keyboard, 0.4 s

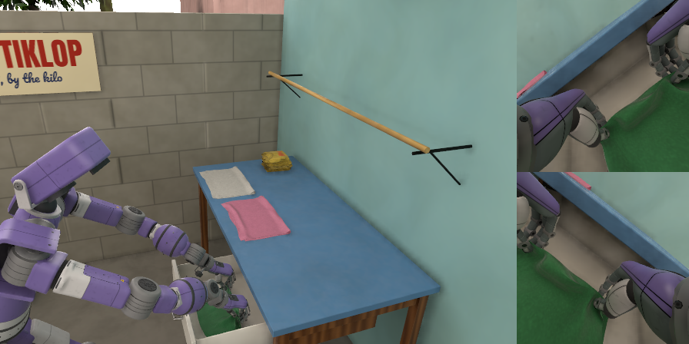R -51 1132 1119, 9 99 4, 90 -10 41, 0, tips 22 44 122, 22 61 126, 4 57 124, -13 54 121. L -108 1131 1282, 10 99 3, -96 11 -25, 0, tips 16 -43 123, 19 -57 125, 4 -56 125, -12 -52 121. Base. Camera 1804, 1 42 91, 100 -3 0

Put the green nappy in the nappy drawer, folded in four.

R> d3 f5 l1 thumb -1 -5 4 index 0 3 2 L> d2 f5 w1 l1 thumb -1 4 2 index 1 -1 0
